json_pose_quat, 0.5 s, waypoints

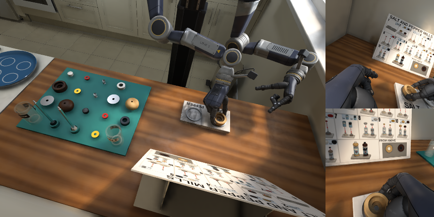R 505 229 890, 27 38 -88, 81 -58 0, 36, tips 14 11 125, 14 79 126, 6 45 63, -10 43 56, -22 42 50. L 403 391 950, 30 -81 -50, -94 -34 0, 72, tips 15 12 123, 15 -106 124, 6 -44 74, -10 -40 66, -22 -39 59. Base. Camera 928 48 1463, -57 -8 -82, -24 97 7
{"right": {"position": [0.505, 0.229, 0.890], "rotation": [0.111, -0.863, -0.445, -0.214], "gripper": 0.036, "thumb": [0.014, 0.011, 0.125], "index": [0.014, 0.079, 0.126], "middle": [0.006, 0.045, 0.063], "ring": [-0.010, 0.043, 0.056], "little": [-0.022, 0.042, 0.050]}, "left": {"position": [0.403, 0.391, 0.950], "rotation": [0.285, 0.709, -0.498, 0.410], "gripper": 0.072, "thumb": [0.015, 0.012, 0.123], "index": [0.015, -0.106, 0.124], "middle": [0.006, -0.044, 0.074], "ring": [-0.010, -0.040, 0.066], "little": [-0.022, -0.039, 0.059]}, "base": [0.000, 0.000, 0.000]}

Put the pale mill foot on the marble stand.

{"right": {"gripper": 0.049, "thumb": [0.015, 0.003, 0.125], "index": [0.014, 0.090, 0.126], "middle": [0.006, 0.043, 0.069], "ring": [-0.010, 0.041, 0.060], "little": [-0.021, 0.040, 0.054]}, "left": {"middle": [0.006, -0.043, 0.075], "little": [-0.021, -0.039, 0.060]}}
